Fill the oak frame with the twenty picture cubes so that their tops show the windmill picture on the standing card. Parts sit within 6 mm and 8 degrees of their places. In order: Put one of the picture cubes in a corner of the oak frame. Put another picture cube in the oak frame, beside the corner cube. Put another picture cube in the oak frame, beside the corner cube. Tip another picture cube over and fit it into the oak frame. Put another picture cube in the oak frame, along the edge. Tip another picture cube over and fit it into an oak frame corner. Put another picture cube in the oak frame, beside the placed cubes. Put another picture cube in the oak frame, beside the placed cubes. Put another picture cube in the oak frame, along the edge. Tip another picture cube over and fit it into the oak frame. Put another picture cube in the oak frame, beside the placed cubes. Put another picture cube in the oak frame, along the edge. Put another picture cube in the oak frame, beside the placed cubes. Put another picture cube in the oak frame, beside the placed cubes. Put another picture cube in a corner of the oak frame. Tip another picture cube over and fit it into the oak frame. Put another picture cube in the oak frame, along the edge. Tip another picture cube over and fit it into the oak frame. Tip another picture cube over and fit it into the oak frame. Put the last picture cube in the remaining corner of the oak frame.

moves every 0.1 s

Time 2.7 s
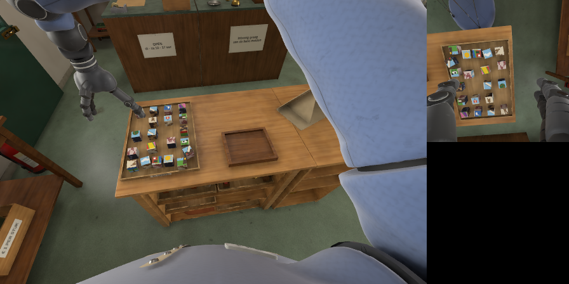C553 R415607365500600500400500499152t500408677i515590678m485590678e521493358 E499553

R500499499
B500504503
B499515511
B499528520
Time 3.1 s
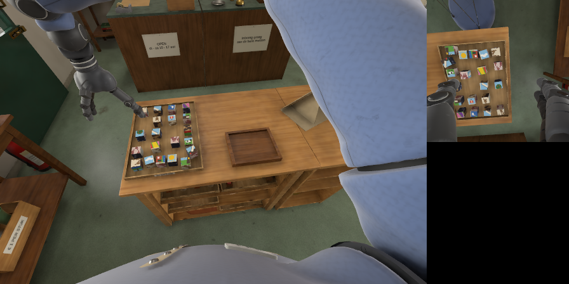C553 R414606365500600500400500499152t500408677i515590678m485590678e521493358 E499553

B498539529
B497549536
B497556540
B496558542
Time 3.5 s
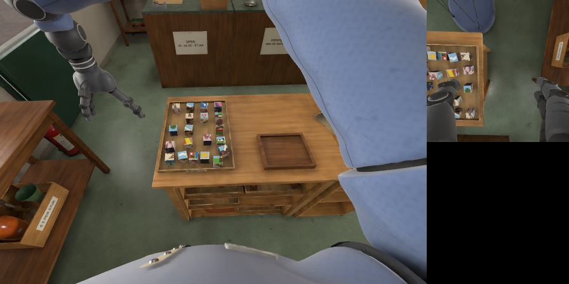C553 R414607365500600500400500499152t500408677i515590678m485590678e526493358 E499553

B496555541
B497550538
B498543532
B498531522
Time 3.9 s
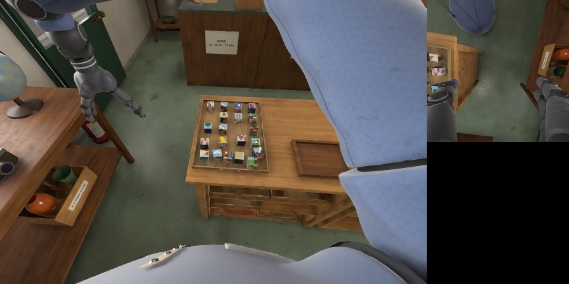C553 R415607365501600500400501499152t500408677i515590678m485590678e525493358 E499553

B499517512
hold
hold
hold
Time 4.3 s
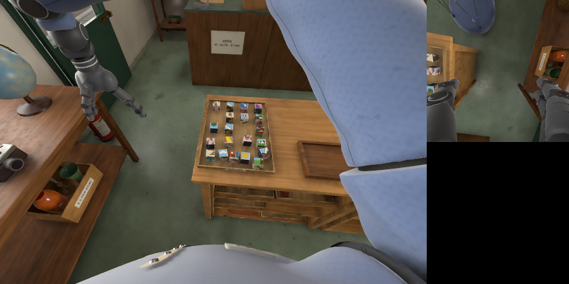C553 R415607366500600500400500499152t500408677i515590678m485590678e521493359 E499553

hold
hold
hold
hold
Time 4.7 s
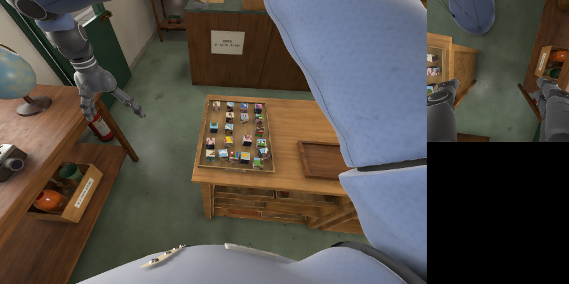C553 R415607365501600500400501499152t500408677i515590678m485590678e521493358 E499553

hold
E491499
E468497
E437494
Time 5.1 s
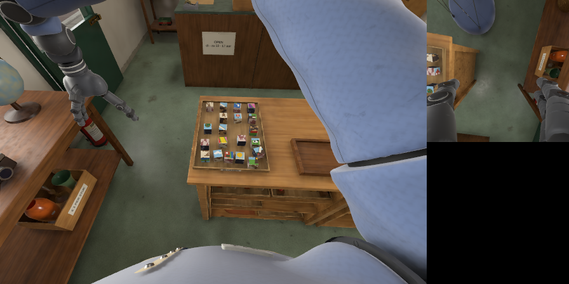C552 R405607358500600500400500491152t500408677i515590678m485590678e511493359 E495552

E413492
E409491
E426493
E456496
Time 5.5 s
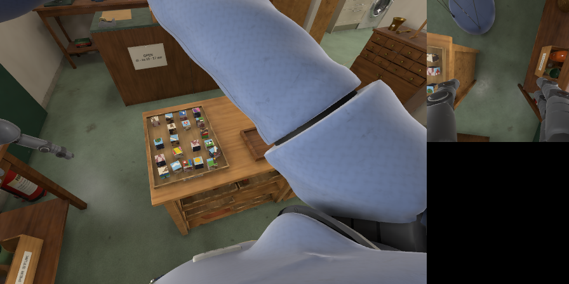C550 R366608314500600500410500456152t500408677i515590678m485590678e465494353 E474550

hold
hold
hold
hold
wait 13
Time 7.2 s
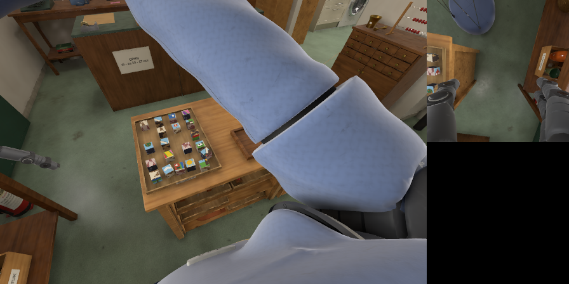C550 R363608309500600500412500453152t500408677i515590678m485590678e460494351 E472550

Re498501501
R500500499
Re498499501
Re498498502
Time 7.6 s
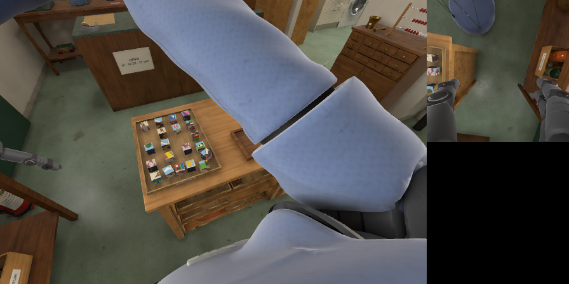C550 R363610308500600500412500453152t500408677i515590678m485590678e459496351 E472550

Re498497502
Re497497502
Re497497503
Re497496503
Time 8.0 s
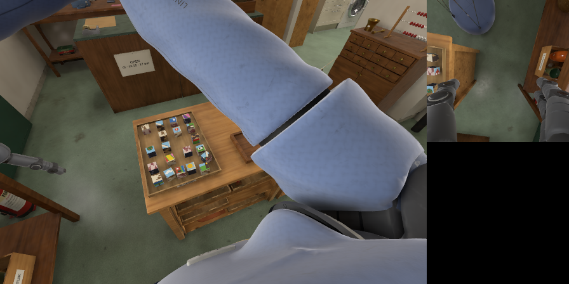C550 R363616308501600500412500453152t500408677i515590678m485590678e458499352 E472550

R501500499e497496503
Re497495503
Re496495503
Re496495502
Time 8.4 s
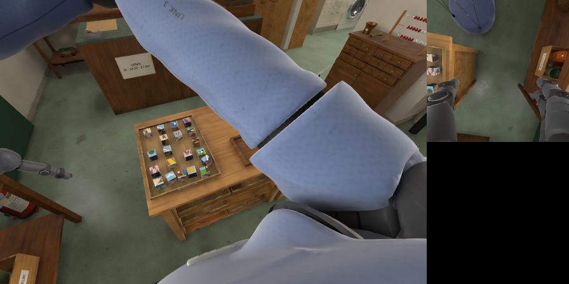C550 R363625308501600500412501453152t500408677i515590678m485590678e457505353 E472550

Re496495502
Re496495502
Re496494502
Re496495502
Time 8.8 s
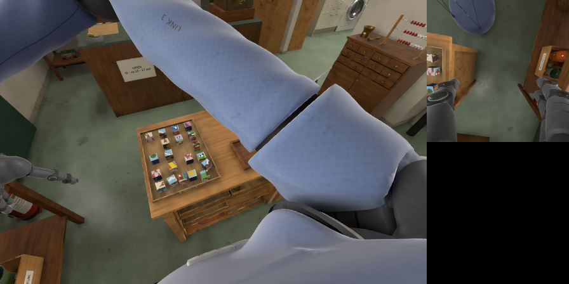C550 R363633308501600500412501453152t500408677i515590678m485590678e455510353 E472550

Re496495502
Re496494501
Re496495501
Re497495501
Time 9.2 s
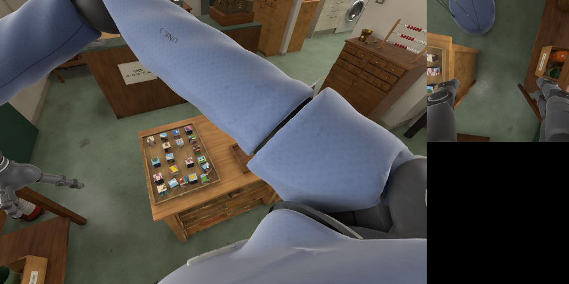C550 R363642308501600500412501453152t500408677i515590678m485590678e453516354 E472550

Re497495501
Re497496501
Re497496501
Re497495501
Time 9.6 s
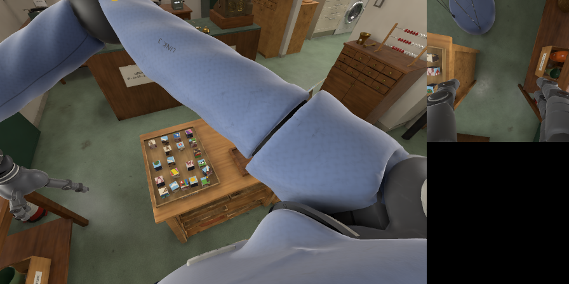C550 R363650308501600500412501453152t500408677i515590678m485590678e452521354 E472550

Re497494501
Re496494500
R501499500e496494500
Re497495500
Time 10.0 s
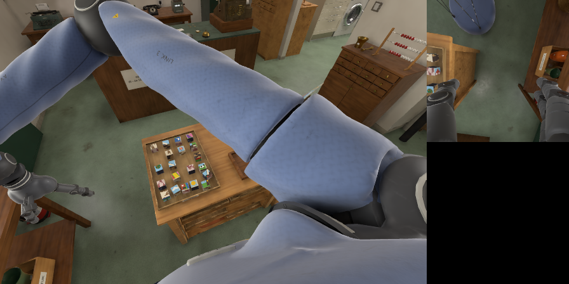C550 R363660308501600500412501453152t500408677i515590678m485590678e451527354 E472550

Re497496499
Re498497500
Re498498500
Re498497499
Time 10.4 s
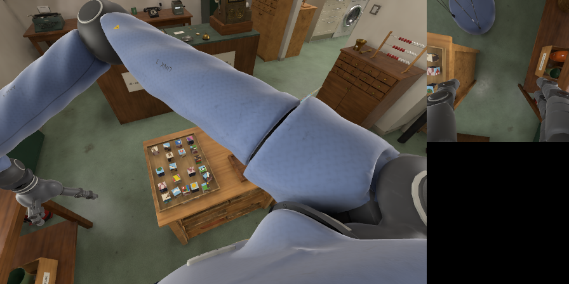C550 R363666308501600500412501453152t500408677i515590678m485590678e450531353 E472550

Re499499500
R500497499e499499500
hold
hold
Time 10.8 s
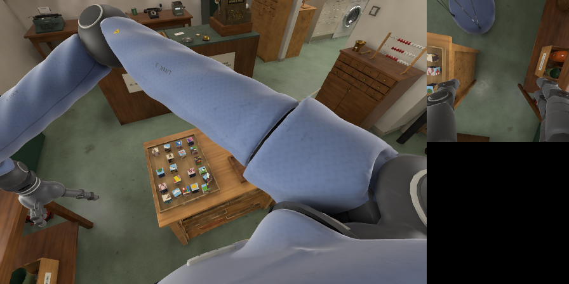C550 R363669308501600500412500453152t500408677i515590678m485590678e449532353 E472550

Re500500500
hold
hold
hold
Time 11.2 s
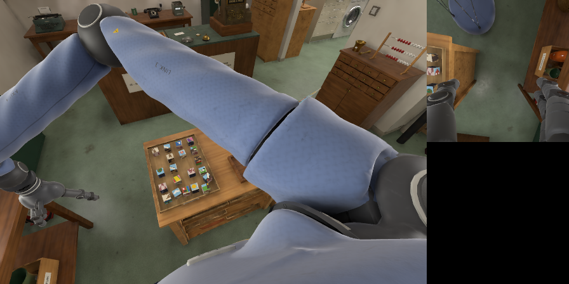C550 R363669308500600500412500453152t500408677i515590678m485590678e449532353 E472550

R505494504500496500500t500508500i500492500m500492500
R511490509499490499500t500512500i500488500m500488500
R521488518498482498500t500511500i500489500m500489500
R530488525497473498500t500504500i500501500m500501500
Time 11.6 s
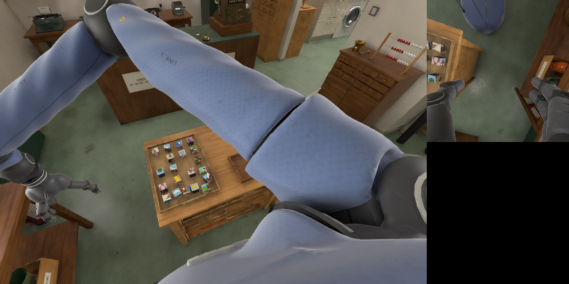C550 R370665314502600498424501435136t500420677i515578679m485578679e453528357 E472550

R538491534496465497500t500504502i500497501m500497501e523475518
R543496539496459495500t500498500i500497500m500497500e520473513
R545498542497457494500t500501499i500497499m500497499e517472508
R546499541499456493500t500502498i500498499m500498499e513470502
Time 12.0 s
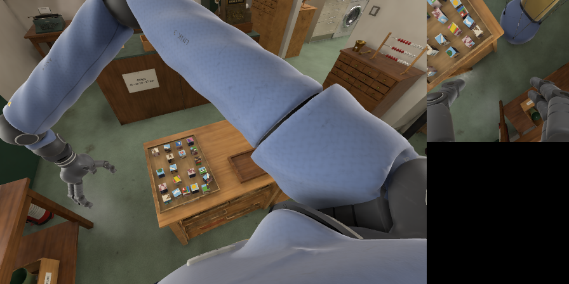C550 R389665332511599498478500403134t500420677i515577678m485577678e463515363 E472550

R546498540500456493500t500504500i500498500m500498500e509471498
R546498540501456493500t500514502i500489502m500489502e507471495
R545499541502456493500t500502501i500498501m500498501e505471492
R546499541503456494500t500508501i500493501m500493501e507474494
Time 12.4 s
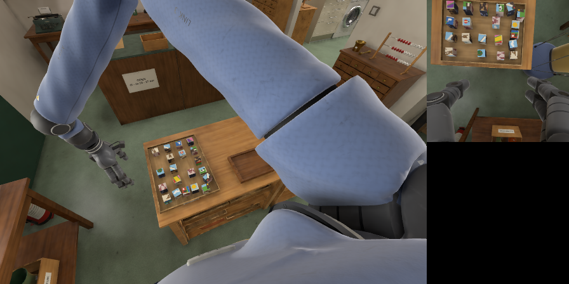C550 R409664351518598510545500411120t500428678i515571680m485571680e467501361 E472550

R545498539504458495500t500494498i500505498m500505498e520489511
R545498539505458495500e532501525
R545500539505458495500i500505499m500505499e539505530
R546500539506458496500e540496525
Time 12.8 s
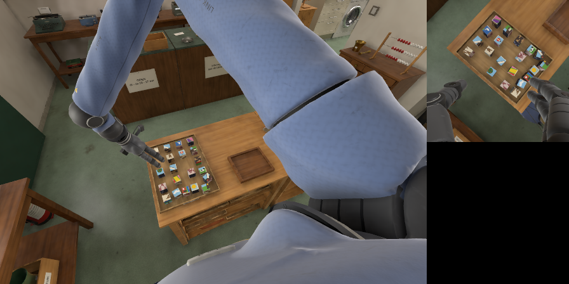C550 R429664370513596527590500457129t500424676i515575678m485575678e481497370 E472550

R545499537507459498500t500499500e539486518
R543498535507460499500e542484516
R538498531506465500500e546488517
R531499525504472500500e553499523
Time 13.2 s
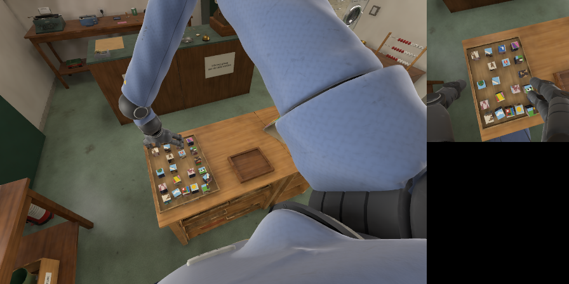C550 R445665384497593537600500508130t500423676i515575678m485575678e499491377 E472550

R525498521503477500500e560509527
R518499515503484501500e551512522
R511499509502490501500e536511515
R504499503501495500500e525511511
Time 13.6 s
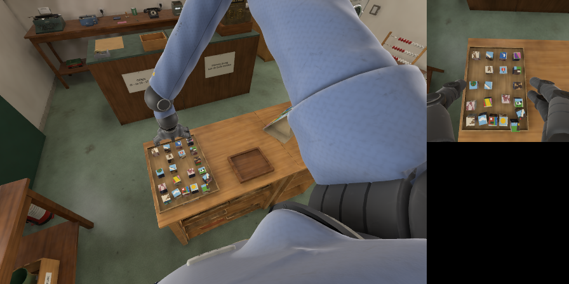C550 R453664391486591538594500535130t500423677i515575678m485575678e519494385 E472550

R500498500500498500500e517511508
Re510507505
hold
hold
hold
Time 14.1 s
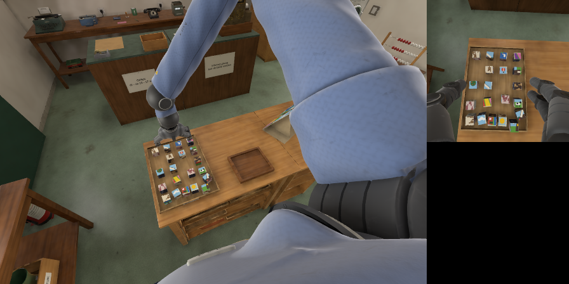C550 R453664392486592538593500536130t500423677i515575678m485575678e524496387 E472550

hold
hold
R499498497
R498497496
hold
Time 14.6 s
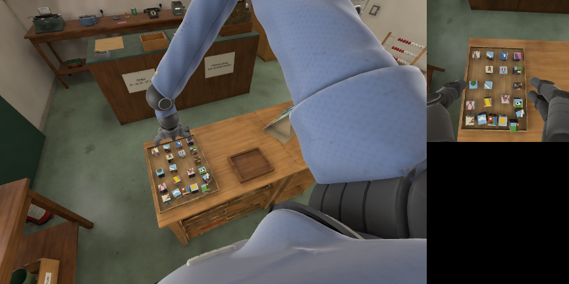C550 R453664391486592538593500536130t500423677i515575678m485575678e524496387 E472550

hold
R500498499
R503493502500504500500e512507505
R507486505499510500500e524512509
